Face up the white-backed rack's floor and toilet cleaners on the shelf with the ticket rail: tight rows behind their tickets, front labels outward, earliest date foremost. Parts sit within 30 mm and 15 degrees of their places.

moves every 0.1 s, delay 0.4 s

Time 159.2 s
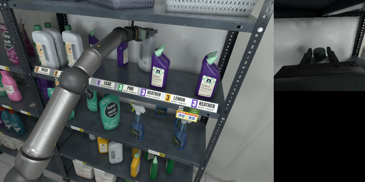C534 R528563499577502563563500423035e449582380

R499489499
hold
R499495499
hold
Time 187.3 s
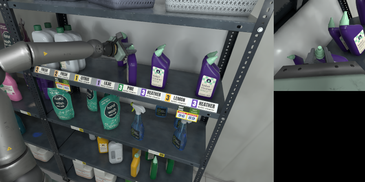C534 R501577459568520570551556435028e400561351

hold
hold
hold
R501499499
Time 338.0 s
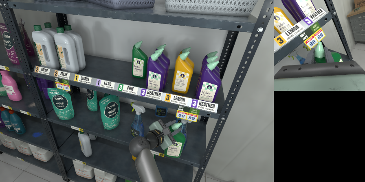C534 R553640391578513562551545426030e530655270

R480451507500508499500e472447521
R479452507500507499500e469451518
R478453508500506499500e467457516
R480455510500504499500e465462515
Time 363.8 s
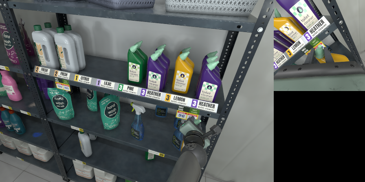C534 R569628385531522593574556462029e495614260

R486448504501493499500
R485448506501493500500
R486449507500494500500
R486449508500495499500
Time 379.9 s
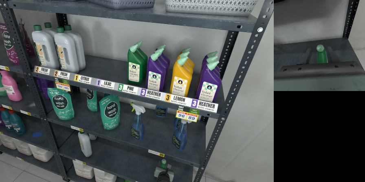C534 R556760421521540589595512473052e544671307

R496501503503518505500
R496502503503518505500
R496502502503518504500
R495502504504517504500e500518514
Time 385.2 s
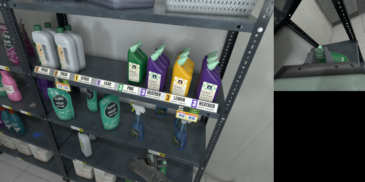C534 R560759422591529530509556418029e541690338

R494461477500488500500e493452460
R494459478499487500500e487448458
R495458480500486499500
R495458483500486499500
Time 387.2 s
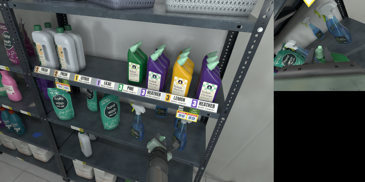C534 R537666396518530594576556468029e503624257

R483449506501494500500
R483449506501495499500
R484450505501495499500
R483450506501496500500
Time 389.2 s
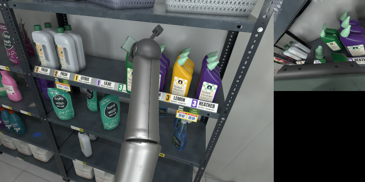C534 R500564419482530593583556498029e500599291

R498523521
R498525511499500500500
R498523505498500501500e506504498
R499516501
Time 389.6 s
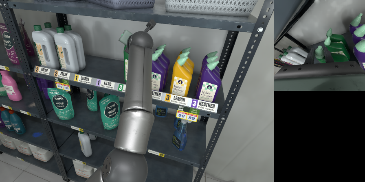C534 R496564439482528594583556499029e499594306

R500509499499500500500
R499504499
hold
hold
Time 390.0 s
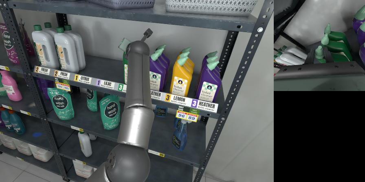C534 R495575446482528594583556499029e501595308

R500501500500500500522
hold
hold
hold
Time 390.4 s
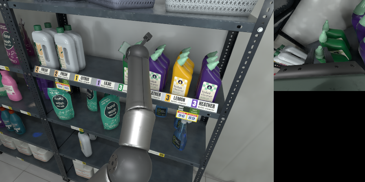C534 R495578446482529594583556498029e502596307

R501500500
R502498501
R503496500
R503495494
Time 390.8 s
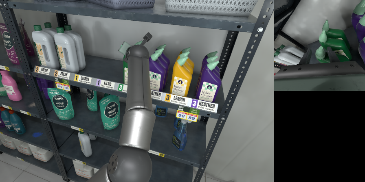C534 R495578446482529594583556498051e502596307

R503494486
R503493479501500500500
R503493478500500500500
R504497480496497498500
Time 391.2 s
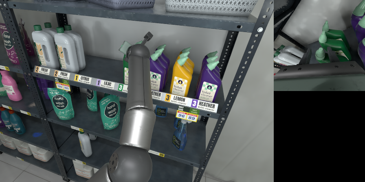C534 R496577446482529594583556498051e502596308

R503503483493492495500
R502507487492489493500
R501509489491487492500
R500511491491486492500
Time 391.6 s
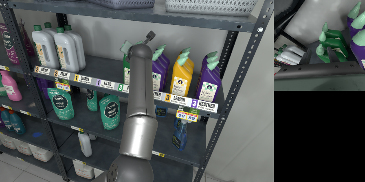C534 R497574438482529594583556498051e502597302

R501512491492485492511
R499512491494484492500
R499513491495484493500
R499513490495484494500
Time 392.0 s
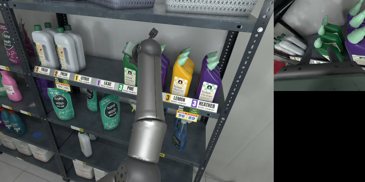C534 R498576431472542586588547506051e507600304

R498513489496484494500
R497513489497484494500
R497514488498483494500
R496515487498483495500
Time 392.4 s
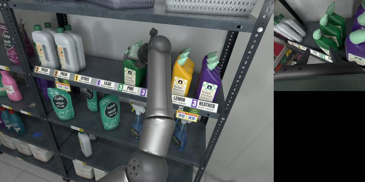C534 R498582427459554573590537523062e513604312

R495515485498483497500
R494515483498482498500
R494516483499482498500e514516509
R492516481499482500500
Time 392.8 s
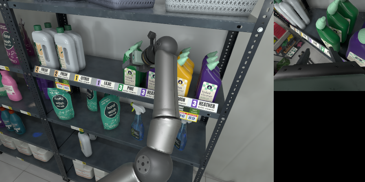C534 R498588422447561559584530545062e517608317

R491517479498482501500
R488518477497483503500
R486517476496483505500
R486516475494485508500
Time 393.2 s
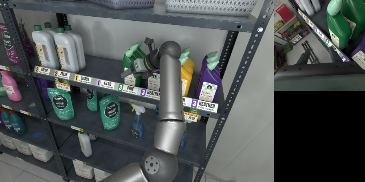C534 R495595415436565541570528565062e523614321

R484515475492487509500
R485512476491489510500
R485509479489490511500
R486507481487492511500
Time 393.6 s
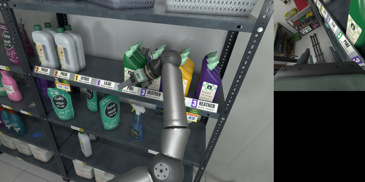C534 R491603404425563520549534580062e528622322

R486505483487493510500
R488504485486494510500e507514502
R489503488485494510500
R489502490486495509500
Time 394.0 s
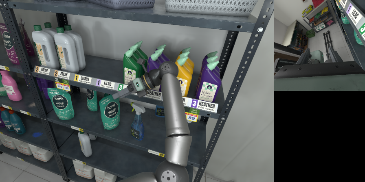C534 R484608393414552497528551581062e533630321

R489500491485496509500
R489500492485497509500
R489501494485498509500
R488500496485499510500
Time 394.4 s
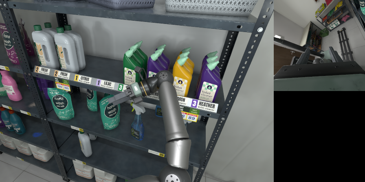C534 R479610386409536479512571569062e536636321

R488500499485500510500
R488501500486502511500
R488502502487503512500
R487503505488504512500
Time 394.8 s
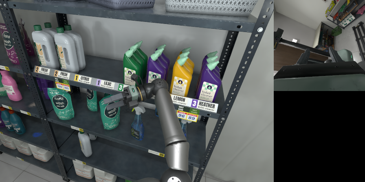C534 R474611383407517468498586551062e538639320

R486504508488506512500
R486505509490508513500
R487507511492509513500
R487509514494511512500
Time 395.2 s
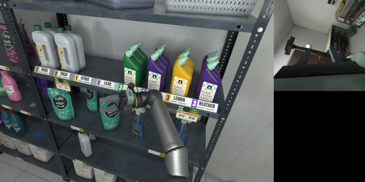C534 R468611382405494468484594530062e539644317

R487511515496513512500
R488512517498514511500
R489514518499515509500
R489516518501516508500
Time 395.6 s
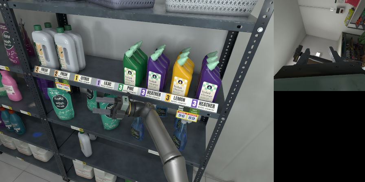C534 R462613386406471482468593517062e541651313

R490517518502517506500e504536500
R491518520502518504500e502536504
R492519519503518503500
R492520518503517502500
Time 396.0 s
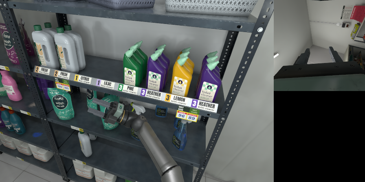C534 R456619394411455503457588521062e543661310

R494519517502516501500
R496514514502512500500
R497509509501508500500
R498505504500505500500
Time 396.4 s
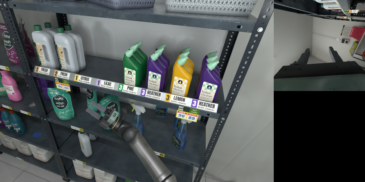C534 R451627402418448524458583536062e544678312

hold
R500500500
hold
B500501500
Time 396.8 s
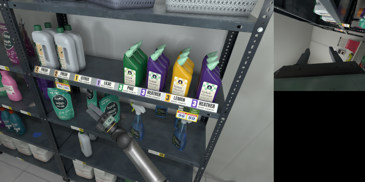C534 R449633408425446537465581546062e543693316

B500507500
B500518500
B500531500
B500543501
B500552501
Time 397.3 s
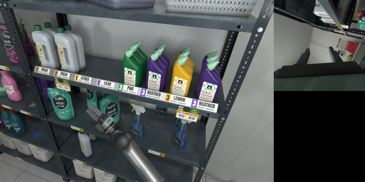C534 R448634408425446539465581547062e543694316

B500558501
B500561500
B501561500
B501558501
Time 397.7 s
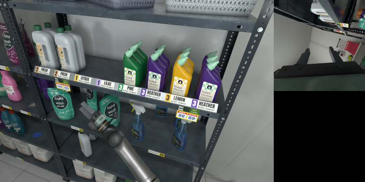C534 R437634412425446539465581546062e531694320

B500552501
B500543501
B500533500
B500521500
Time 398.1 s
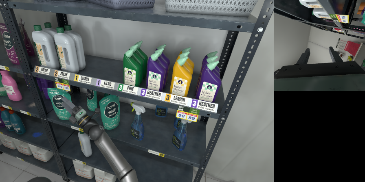C534 R411634421425446538465581546062e505694329

B500509500
hold
hold
hold
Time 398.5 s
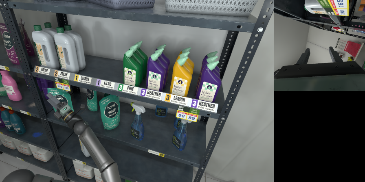C534 R391634428425446538465581546062e486694336

hold
hold
R500501500
R500505500e500506500
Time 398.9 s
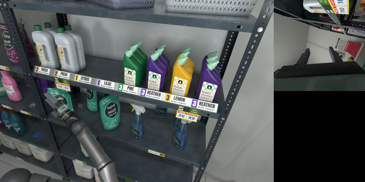C534 R389634428425446538465581546062e484694337

R500512500e500512500
R500518500e500517500
R500522500e500521499
R500525500e499523499
R500521500e500520499
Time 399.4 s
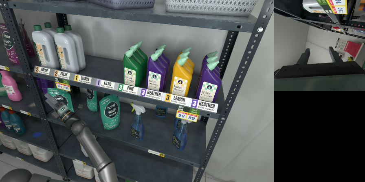C534 R389636428425446538465581546062e484695336

R500519500e500518500
R500519500e500519500
R500520500e500520500
R500520500e500520500
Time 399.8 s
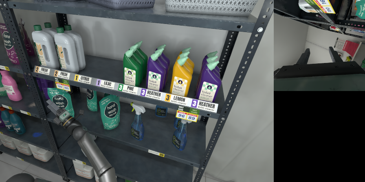C534 R389646428425446538465581546062e484704336

R500519500e500519500
R500518500e500518500
R500518500e500518500
R500517500e500518501
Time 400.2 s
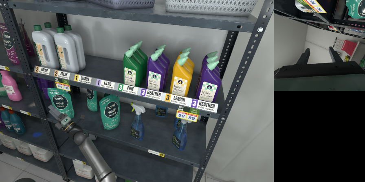C534 R389655428425446538465581546062e484713336

R500519500e500519501
R500520500e500520501
R500517500e501519502
R500510500e501513502
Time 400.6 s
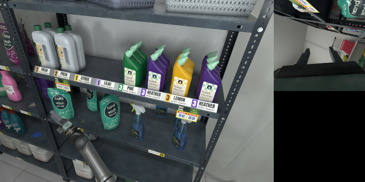C534 R389663428425446538465581546062e484721336

R500504500
hold
hold
hold
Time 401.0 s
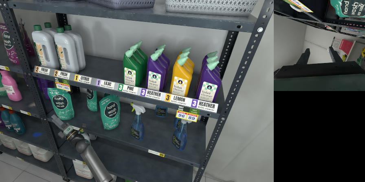C534 R389671428425446538465581546062e484730336

hold
R500506504500503498500
R500513508500506496500
R501521512500509493500
R501529515499512490500
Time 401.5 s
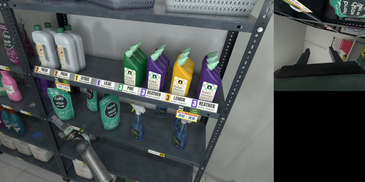C534 R389671428425446538465581546062e484731337

R502534517498514489500
R503536518497514488500
R504539520497513487500
R504541520496512486500
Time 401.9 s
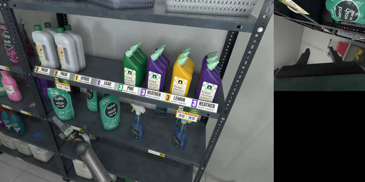C534 R389677432425451545474583549062e484733335

R506544520495512486500
R508547520495511486500
R510549521494508485500
R511549521494506485500
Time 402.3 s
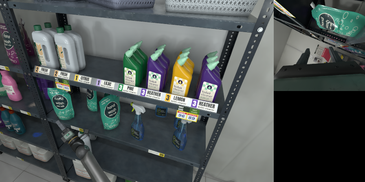C534 R390693440429466561501587550062e483735333

R513549521494503485500
R516548523495501486500
R517544524497498487500
R517538524498495488500
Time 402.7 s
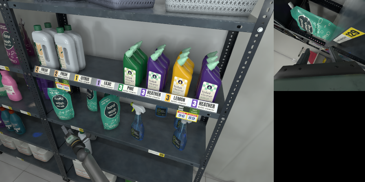C534 R393714449434486574528587542062e484732332

R518532525500493489500
R519526526502492490500
R519520526504492491500e498481532
R518516526505492492500e497487533
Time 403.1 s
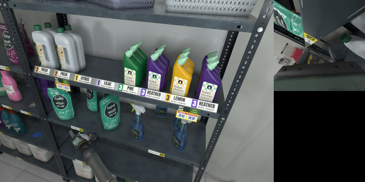C534 R400735460434504575546581537062e485723339

R516513526506492493500
R516511527508492494500
R516510530511492494500
R516509534514492494500
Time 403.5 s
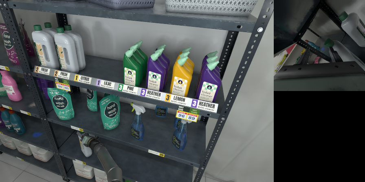C534 R408747471427512567553571546062e485714352

R513507534516494495500
R511506533517496495500
R508504531517500494500
R506503528517503495500
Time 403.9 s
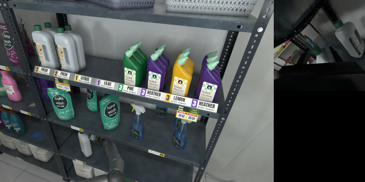C534 R415752484420511558553559562062e481716366

R504502525517505495500
R502502524516507494500
R501501521515509494500
R501502518514509495500
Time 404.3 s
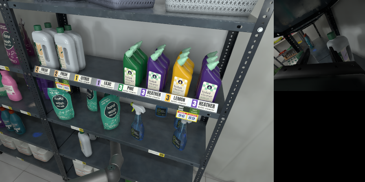C534 R419755499416503555552536578062e474728380

R500501513510508496500
R500501508506506498500
R500500504504503499500
hold
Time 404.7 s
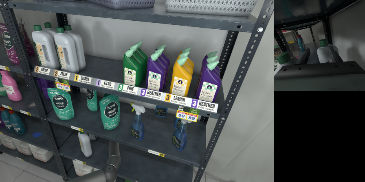C534 R420755510422495562561511578062e469738385

R500500500
hold
R499500500
R493497506
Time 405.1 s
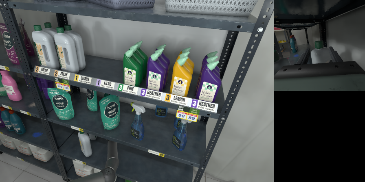C534 R420756514427490567568500573062e467744386

R487495512500499500500
R482494517
R480494519
R481497518
R485500515
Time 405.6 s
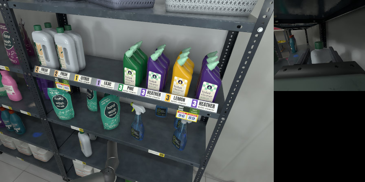C534 R418755515427489568568500573062e466744387

R491502509
R496502504
hold
hold
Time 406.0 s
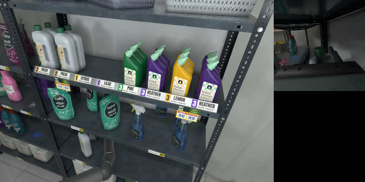C534 R410753522426490567567500574062e461742394

R500500500500500500460
R500500500500500500460
R500500500500500500460
R500500500500500500490
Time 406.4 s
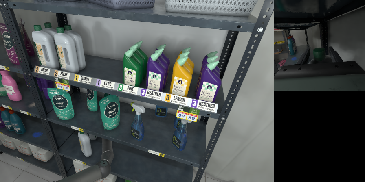C534 R407754525426490567567500574062e458743397

R500499500500500500490
R500495500500500500490
R500490500
R500489500
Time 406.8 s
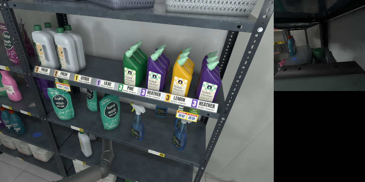C534 R407754525426490567567500574035e458743397

hold
R499496500
hold
hold
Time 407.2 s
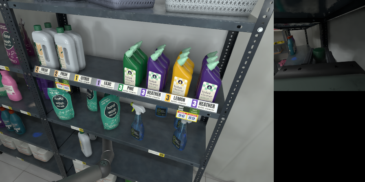C534 R407753525426490567567500574035e459742397

hold
R504494493500498500500
R508489485500496500500
R514484476499495499500
